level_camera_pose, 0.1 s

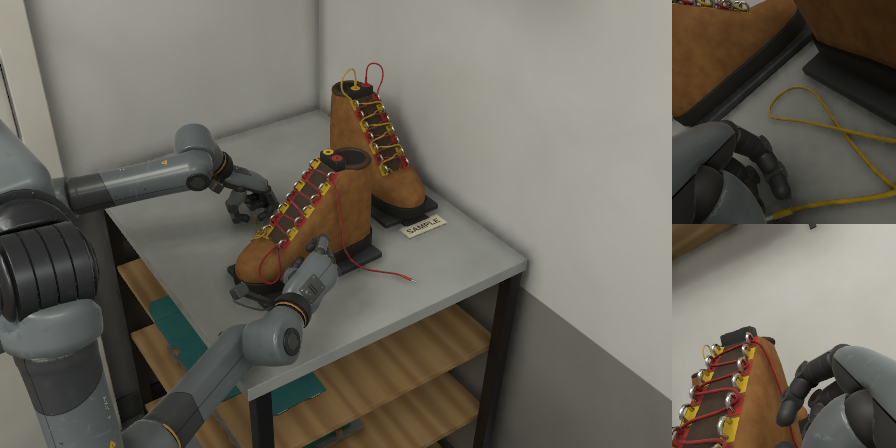R -49 855 1105, -14 33 93, 78 -54 31, 3, tips 17 33 108, 25 60 109, 6 44 75, -13 40 67. L -167 944 1336, 0 100 -1, -87 -1 -49, 6, tips 17 -31 107, 25 -62 109, 6 -43 74, -13 -40 66. Base. Camera 951, 0 58 81, 100 0 0
R488714526486533593578446531003t500500500i500500500m500500500r500500500 L458736584500600499413499451006t500500500i500500500m500500500r500500500 B500500500

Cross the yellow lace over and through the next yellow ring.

Ri500499500m500499500 L458736584500600499416499446006
